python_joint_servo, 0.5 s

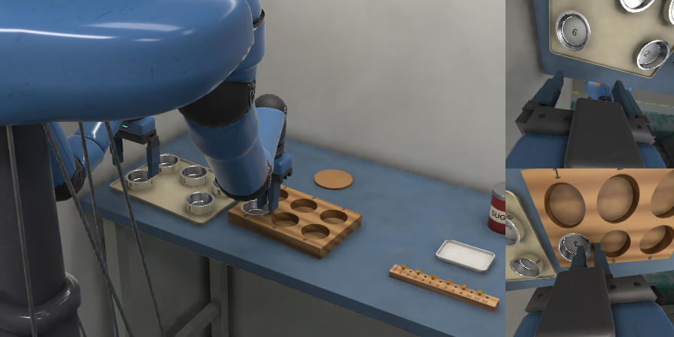R joints -23 36 56 0 -92 23, 597 6 55, 0 0 -100, 0 -100 0, 19. L joints 12 16 98 0 -113 -12, 509 307 105, 0 0 -100, 0 -100 0, 94. Torso joints 711. Camera -783 -821 1027, 74 47 -48, 53 -85 0
right.servo_j([-0.405, 0.630, 0.977, 0.000, -1.607, 0.406])
right.gripper.move(0.019)
left.servo_j([0.210, 0.271, 1.709, 0.000, -1.980, -0.209])
left.gripper.move(0.094)
torso.move(0.711)

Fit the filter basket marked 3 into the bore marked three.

right.servo_j([-0.406, 0.633, 0.957, 0.000, -1.589, 0.406])
